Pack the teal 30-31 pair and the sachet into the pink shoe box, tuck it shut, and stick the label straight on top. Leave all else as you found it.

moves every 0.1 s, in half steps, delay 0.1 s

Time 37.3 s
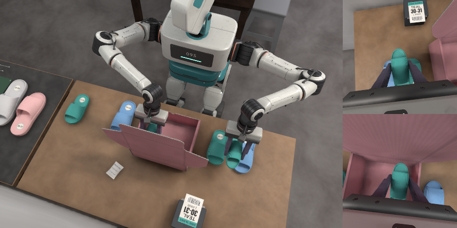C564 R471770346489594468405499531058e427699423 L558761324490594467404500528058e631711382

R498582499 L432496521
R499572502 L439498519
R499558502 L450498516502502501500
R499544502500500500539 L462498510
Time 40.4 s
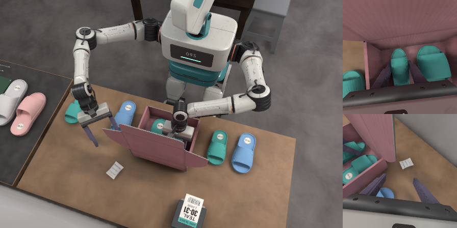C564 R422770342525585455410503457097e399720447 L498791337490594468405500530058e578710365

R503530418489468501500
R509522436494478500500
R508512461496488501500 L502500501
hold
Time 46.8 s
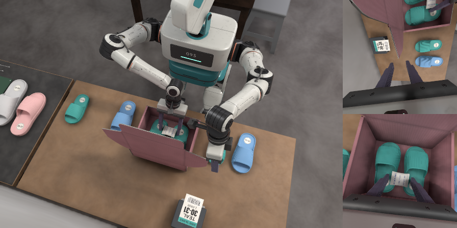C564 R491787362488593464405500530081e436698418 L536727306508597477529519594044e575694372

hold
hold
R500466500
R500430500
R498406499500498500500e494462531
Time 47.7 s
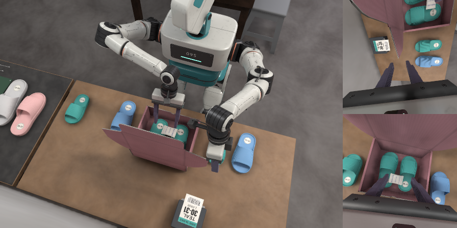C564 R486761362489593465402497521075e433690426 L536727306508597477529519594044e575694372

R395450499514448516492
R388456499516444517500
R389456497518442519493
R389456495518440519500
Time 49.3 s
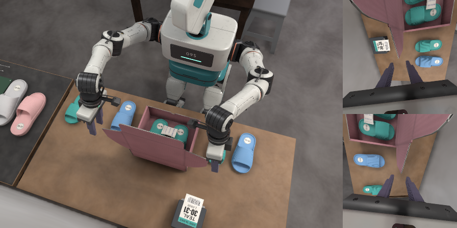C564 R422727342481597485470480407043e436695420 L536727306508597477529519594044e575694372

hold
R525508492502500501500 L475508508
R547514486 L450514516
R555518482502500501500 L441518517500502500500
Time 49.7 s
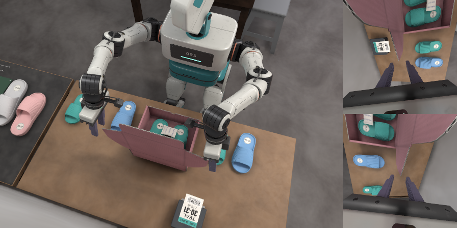C564 R426728341481597485471480407043e438695419 L532728308508597477529519594044e574694372

R547514488502500501460 L452514516502502501460
R532508503507498498460 L474508520506500500460
R516502517512498495460 L496502524511500499460
R507502520512500495500 L506502522511500497500
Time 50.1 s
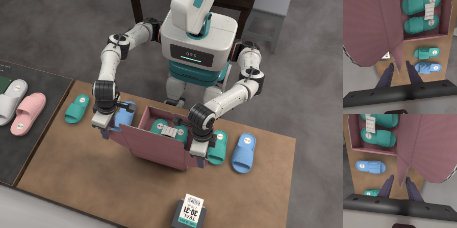C564 R434730340482598489471484406043e443696416 L525730312509598480529516594040e568696373

R505502518509500498500 L505502518509500496471
R503502511504500499478 L504502509
L501500502502500501500
hold
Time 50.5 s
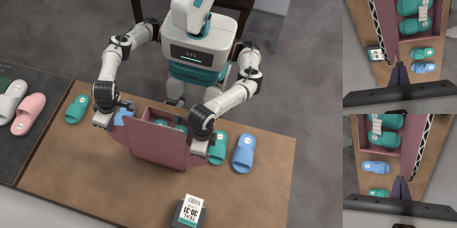C564 R435731343483598494471489405003e445696415 L525731315510598486530511595003e567696373

hold
hold
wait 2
R502500507501514498504 L502500507502486501504
R506502516501530496500 L504502516503470503500
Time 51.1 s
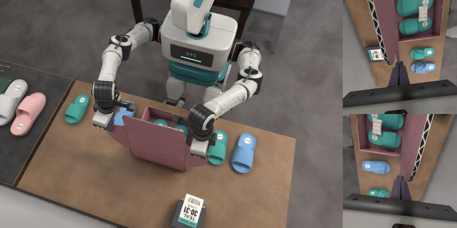C564 R435731343483598494469489405002e445696415 L526731315510598486529511595002e567696373

R512502524499548496500 L503502528503452505500
R519504530500562494500 L503504536503438505500e517486507
R527504530500572494500 L495504542504428507500e512480509
R533502530500578492500 L490504543504424507500e506478510
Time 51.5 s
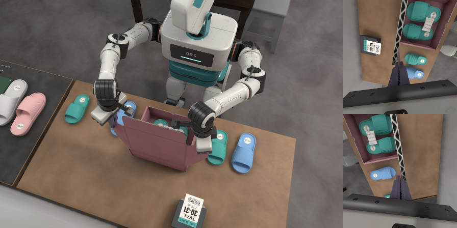C564 R438731349486599500435491424002e442696417 L526731321511599492490509599002e569694373

R539502525500578492500e498490508 L483502541504422507500
R542502520500578492500e505488505 L475502539504420507500
R544500512500578494500e510492501 L470500535505422505500
R544500506500574494500e511496497 L467500530505426505500
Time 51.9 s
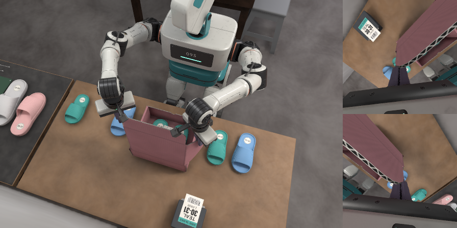C564 R446732354494600505404495473002e441694418 L522732330508600500436505577002e570691375

R541500501500568494500e512496495 L467500522505432505500
R538500498499562496500 L468500518503438505500
R533502499497552497500 L473502517498448506500
R526506503492540500500 L481506518494460507500
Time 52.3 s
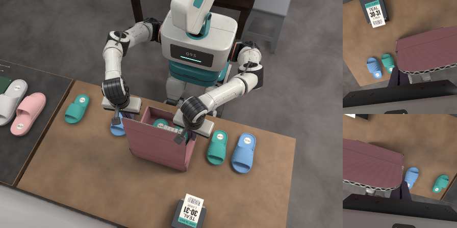C564 R455732354501600506402499522002e443693418 L515732334503600505407501538002e567691376

R519512513485524502500 L492512523485476508500
R517518523478512504500 L500518529479488509500
R514524531473506507500 L506524533475494510500
R513530535469504508500 L509530536470498511500
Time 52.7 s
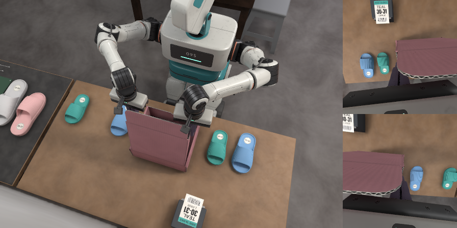C564 R459735357499600493407501537003e432690426 L514735340497600493403499522002e579687377

R512536539466500510500 L512536540466500510500
R513544543466500512500 L513544543466500512500
R515556545464500511500 L513556545464500511500e564498517
R513564543466498512500 L513562543464500511500e548500515
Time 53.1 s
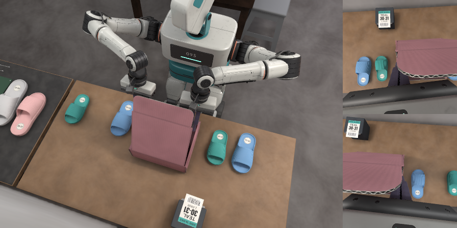C564 R461743365490593465407504537003e418689442 L517744348488593466403496523002e597684382

R510566540468496510500 L512566539467502508500e527496514
R508566533475496510500 L513564530474504505500e508496508
R505564526481496509500 L510562523479504503500
R504554518488496507500 L508552515483504502500
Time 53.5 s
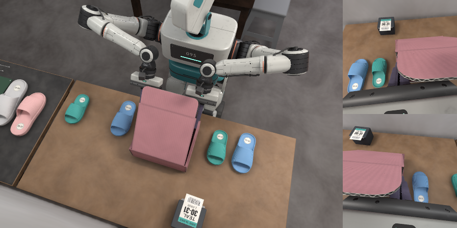C564 R463756373483579441406505534003e412690451 L519756355481579442404495526003e605683385

R501542511492496506504 L506538510490502499504
R500526506497498503500 L503524505496502499519
hold
hold
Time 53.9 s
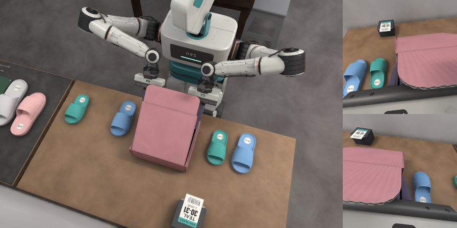C564 R463762375480573434405503532003e411692449 L520763357478573435404497528002e601683384

hold
hold
hold
hold
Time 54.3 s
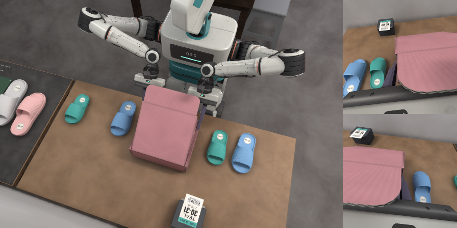C564 R463763375480573435405503532003e411692449 L520763357479574436404497528022e601683384

hold
R500504500504500499490 L510482525510500494500
L522462549519502491496
L534458551527504499500
L544466535533504509488e601534523
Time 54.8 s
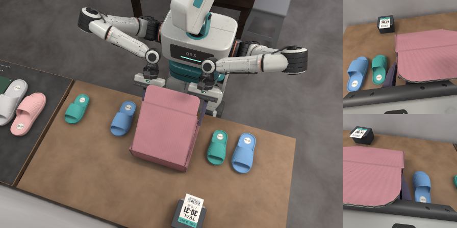C564 R463763375480574435405503532003e411692449 L522759362481579442404498529022e605682386

R500504500502500499500 L555476511539502523500e632570525
L559484495544500537505e644610526
L548480492551500549500
L528470497559498557514
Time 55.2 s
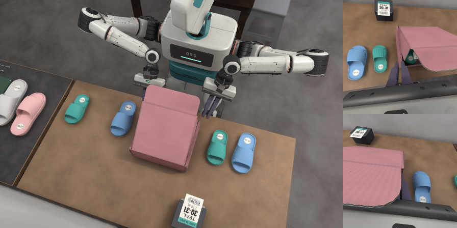C564 R463763375481573435405503532002e411692449 L533753366466588466407474527009e632697392

L510460501565498565500
L503454503571498569512
L499448504571498569500
L493446504569498566500
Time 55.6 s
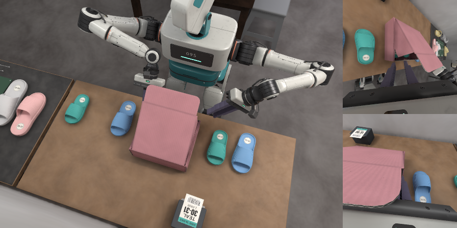C564 R463763375481573435405503532002e411692449 L537745366427568505432427501029e648722399

L483452508562500560500
L475460510556502552500
L470466511547502542500
L468474510537502533500
